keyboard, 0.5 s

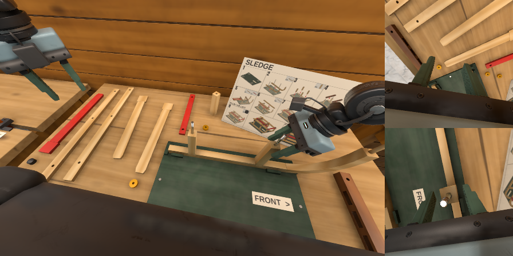R 257 354 203, -40 92 7, 18 0 98, 52. L -325 205 285, 0 100 0, 77 0 64, 52. Base. Head 10 52. Camera 515, 0 79 61, 100 0 0

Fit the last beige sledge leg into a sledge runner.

R> r99 w8 e1 z3
